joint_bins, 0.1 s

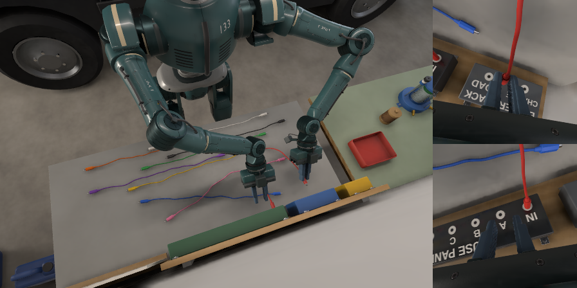R joints 87 -8 -122 75 -136 63 -66, 558 84 909, 71 1 -70, 7 99 8, 25. L joints 81 61 -118 107 -162 36 -84, 531 282 891, 70 -11 -70, 1 99 -14, 11. Torso joints 460. Base. Camera 639 -160 1760, -36 17 -92, 31 95 5

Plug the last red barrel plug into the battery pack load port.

128 128 128 128 128 128 128 59 126 123 129 124 128 129 130 0 128 128 128 128
